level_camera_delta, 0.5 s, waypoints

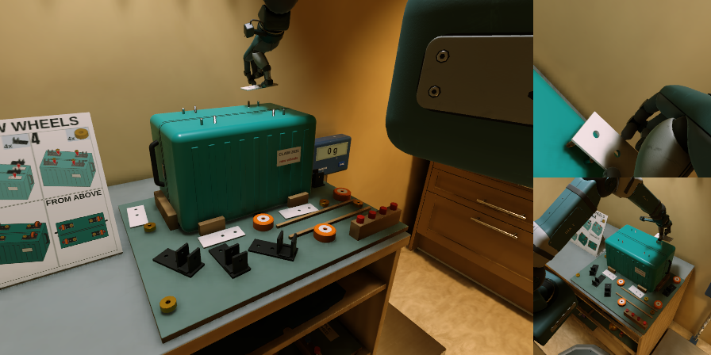R -21 109 847, 11 99 5, -53 2 85, 24, tips 15 16 107, 17 66 108, 6 43 67. Base. Camera 399, 0 41 91, 100 -1 0

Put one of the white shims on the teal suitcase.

R499532499497499499497t499501499i501497499m500500501 B500500500
